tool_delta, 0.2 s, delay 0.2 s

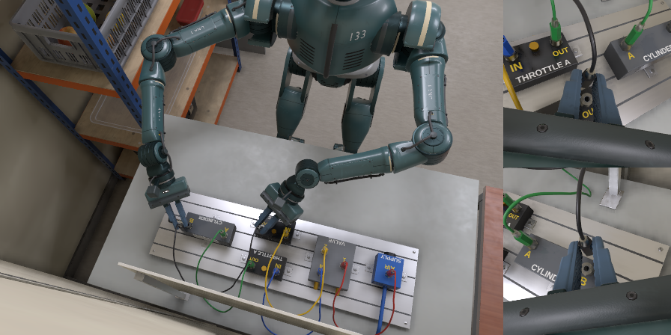R -282 1009 302, 25 65 -72, -95 1 -32, 14. L -56 1031 294, -60 65 -47, -62 0 79, 14. Base. Camera 1893, -7 91 42, 100 8 0

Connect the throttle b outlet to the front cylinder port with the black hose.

R495495496500500500486 L496503497500500500486 B500500500
